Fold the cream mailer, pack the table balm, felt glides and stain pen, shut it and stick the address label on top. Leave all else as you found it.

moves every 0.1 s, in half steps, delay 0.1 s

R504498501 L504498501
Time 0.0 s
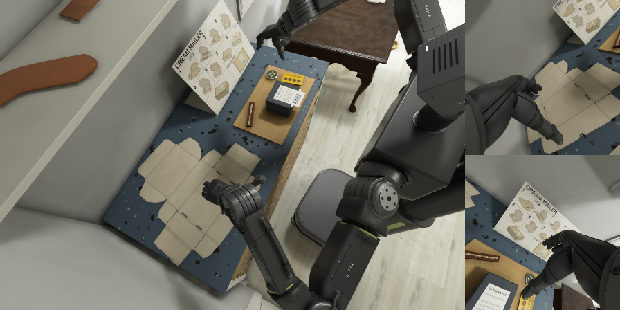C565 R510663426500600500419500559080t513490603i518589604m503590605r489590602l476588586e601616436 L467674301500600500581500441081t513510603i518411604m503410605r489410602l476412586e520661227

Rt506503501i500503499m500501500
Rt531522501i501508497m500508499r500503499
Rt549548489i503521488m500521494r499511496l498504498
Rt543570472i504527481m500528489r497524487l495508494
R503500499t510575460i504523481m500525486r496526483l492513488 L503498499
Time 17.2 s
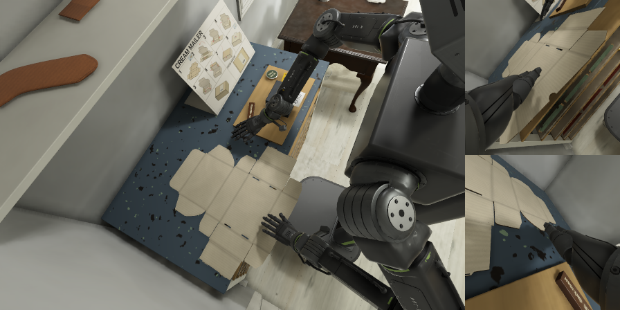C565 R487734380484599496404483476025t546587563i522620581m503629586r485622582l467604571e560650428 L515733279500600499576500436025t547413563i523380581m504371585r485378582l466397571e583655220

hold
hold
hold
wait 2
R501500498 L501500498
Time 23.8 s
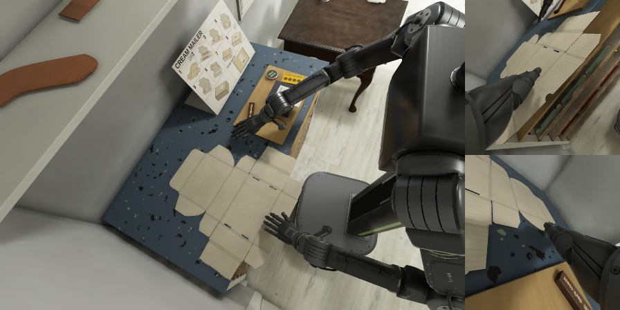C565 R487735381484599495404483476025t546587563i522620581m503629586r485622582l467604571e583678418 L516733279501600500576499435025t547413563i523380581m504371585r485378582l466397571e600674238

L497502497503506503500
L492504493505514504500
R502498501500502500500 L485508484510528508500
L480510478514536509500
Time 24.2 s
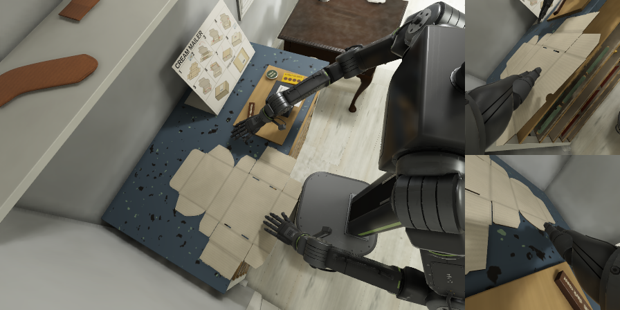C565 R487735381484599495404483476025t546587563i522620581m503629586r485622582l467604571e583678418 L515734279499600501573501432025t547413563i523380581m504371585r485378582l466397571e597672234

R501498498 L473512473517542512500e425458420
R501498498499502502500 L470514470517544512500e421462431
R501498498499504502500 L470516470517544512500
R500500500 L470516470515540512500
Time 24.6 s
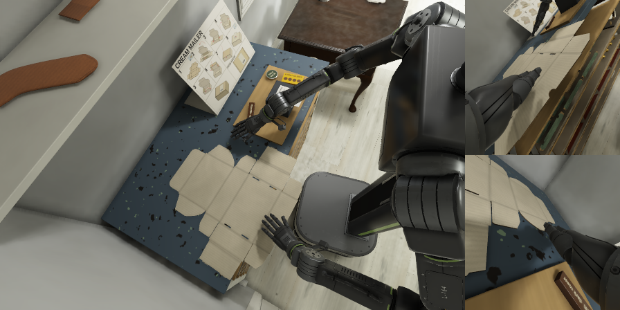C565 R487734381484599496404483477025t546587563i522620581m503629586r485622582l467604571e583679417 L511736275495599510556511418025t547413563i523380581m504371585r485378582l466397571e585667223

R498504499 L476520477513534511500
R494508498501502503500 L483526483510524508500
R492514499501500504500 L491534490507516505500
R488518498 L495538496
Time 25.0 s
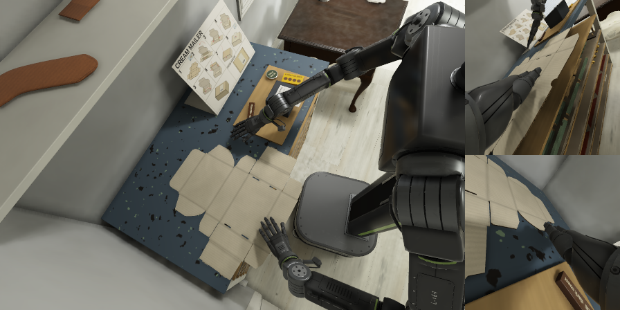C565 R486735380483598496404482478025t546587563i522620581m503629586r485622582l467604571e583679416 L507740272492598518540519410025t547413563i523380581m504371585r485378582l466397571e579668222

R484524496499500504500 L500534500
R481526493499498504500 L502530501
R479528493 L502524501
R475526487499496504500 L502520501
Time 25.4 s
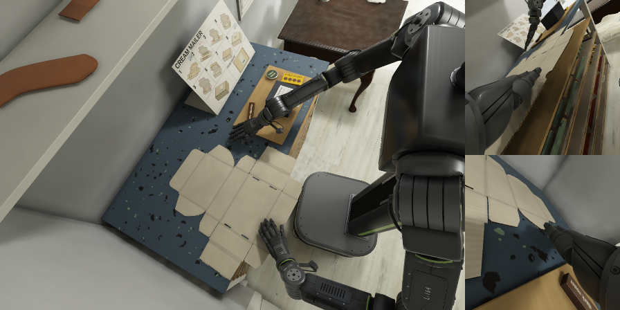C565 R483739380481598495404480478025t546587563i522620581m503629586r485622582l467604571e580680413 L507745272493598519537521410025t547413563i523380581m504371585r485378582l466397571e578671225

R462520463501494504500 L502514501
R445510434500492506500 L502510501m500503504
R432504410498490506500 Lr501502502
R426500397497488508500 L502504501498500499500m500502503
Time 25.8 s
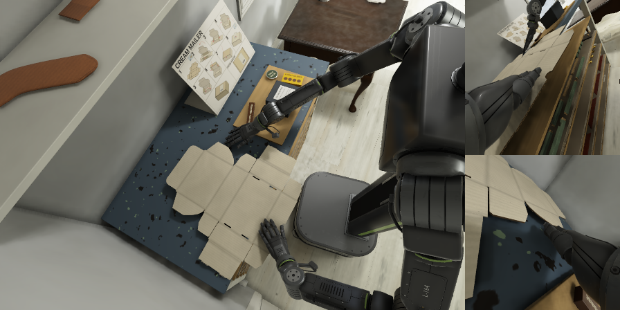C565 R477742373479598494406478475025t546587563i522620581m503629586r485622582l467604571e572680406 L507747272492598520537522410026t547413563i523379581m504370583r485377580l466397571e578672226

R426498393497486508500 Lm499502503
R430496398499488508500 L502500501m499502503r500502502
R450494425500490506500 L502488501m499503504
L502476501m499502502r500502503
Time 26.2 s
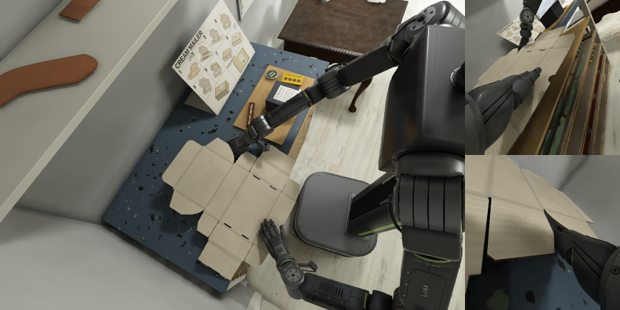C565 R466743359477597492408475469025t546587563i522620581m503629586r485622582l467604571e562678396 L507747272492598520537521410026t547413563i523379581m504370585r486378581l466397571e578672226

L501468504r500501501
R499496497500500500500 L495464509m500500499r500499500
L482468519502502501500m501499499
L463474531m501499499r500499499
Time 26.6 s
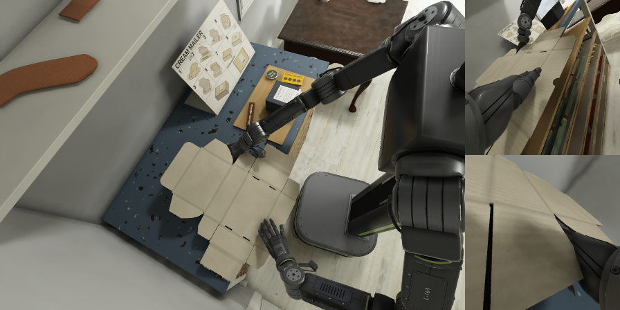C565 R463742354475597491409474467025t546587563i522620581m503629586r485622582l467604571e558676391 L506743272492598519537521410024t547413563i523379581m503372587r485378582l466397571e578670224

L443484547506504502500r500499499
L425492562506506502500
L421500567506506502500r499500500
L425506562505506504500r500501501
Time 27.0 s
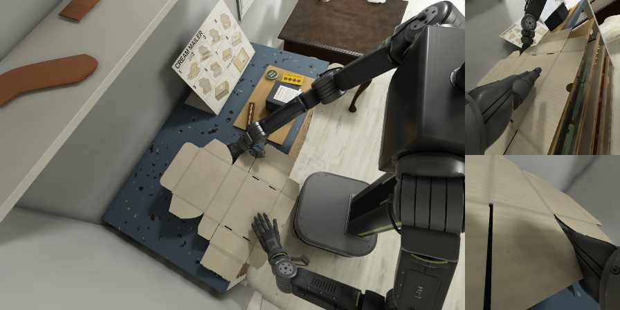C565 R462742354476597491409474467025t546587563i522620581m503629586r485622582l467604571e558676391 L497741279492597522535523409025t547413563i523379581m504371586r485377581l466397571e568674228

L443516547
L461524533503504503500r500499499
L479534518m499500500
R503498499t500501500 L491542507r499500500
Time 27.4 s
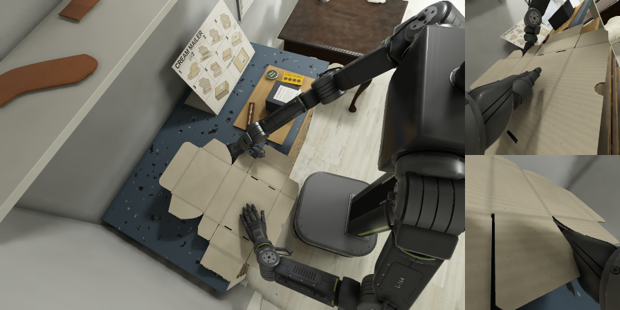C565 R463742354476597491409474467025t546587563i522620581m503629586r485622582l467604571e558676391 L488743286491596525532526409026t547413563i523379581m506370584r486376580l466397571e561678234

L497540503m497503503r498501501
L502536501r498502503
Rt501500500 Lm497504505
Rt501500500 L504520499m497504505r499503504l501501501
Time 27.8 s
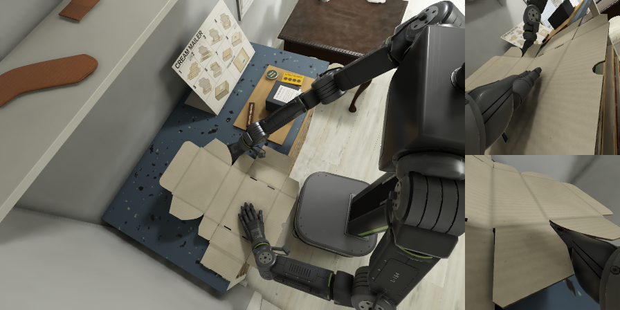C565 R463742354476597491409474467024t546588562i522620581m503629586r485622582l467604571e558676391 L487748287490596527531529410028t547413563i522377578m505367580r485375578l466396571e560680238

Lm497505506r499504504
Rt499500500 Li501504505m497505507
Rt501500500 Lm498506508r500505505
Rt499500500 Lr500507507
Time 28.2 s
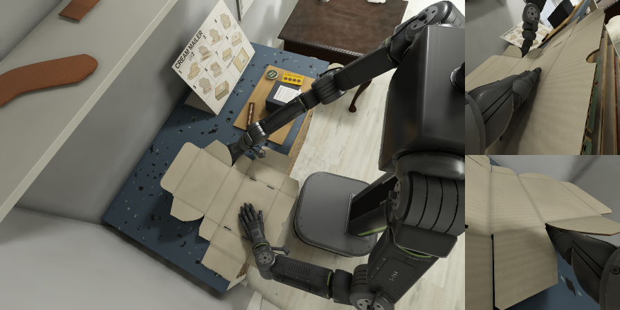C565 R463742354476597491409474468024t547587562i522620581m503629586r485622582l467604571e558676391 L487749287490596527531529410029t547413563i522376577m504367580r484375578l466397571e560681238

Rt501500500 Li502505506m498509510l501501501
R500496500500498500500t499500500 Li502506507m498510511r501508508
R491496501501492498500 Lm498510511r501509509l501501501
R479492505502484494500 L505512498i502506507r501506507
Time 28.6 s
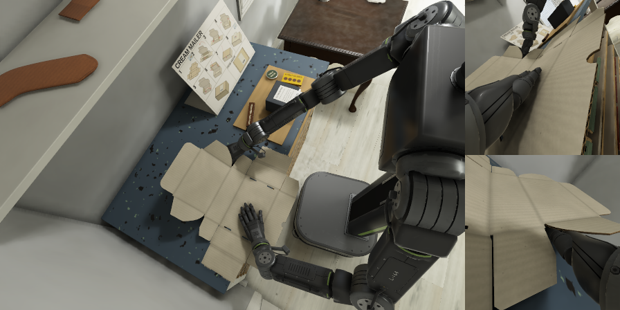C565 R463742354476597491409474466024t546587562i522620581m503629586r485622582l467604571e557676391 L487748287490596527531529410027t547413563i522378579m503368582r484377579l467397572e560681238

R472478507506474489500 L505514498i502507507m498510511r501506507l499499500
R474456508509466486500e422414529 L505516498i502507508r501506507
R502428494511462481500e442416560 Lm499511512
R540410476515462476500 L506518496m499512512r501507508l500500499
